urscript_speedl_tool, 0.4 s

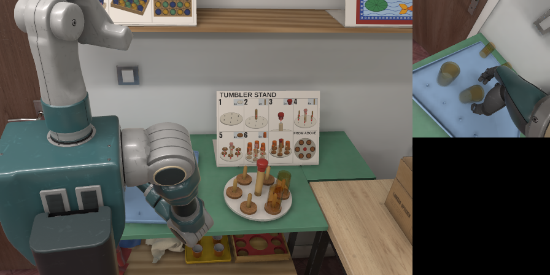R -296 868 997, 2 100 -2, -28 2 96, 60, tips 15 9 124, 24 84 125, 7 85 125, -10 40 66, -22 39 59. Base. Camera 1867, 2 56 83, 100 -4 0

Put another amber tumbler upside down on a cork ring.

speedl(in_tool([0.003, 0.000, 0.031, 0.00, 0.00, 0.00]), a=5)
rq_move(95)
set_thumb([0.000, 0.000, 0.000])
set_index([0.000, 0.000, 0.000])
set_middle([0.000, 0.000, 0.000])
set_ring([0.000, 0.000, 0.000])
set_little([0.000, 0.000, 0.000])
set_base([0.000, 0.000, 0.000])
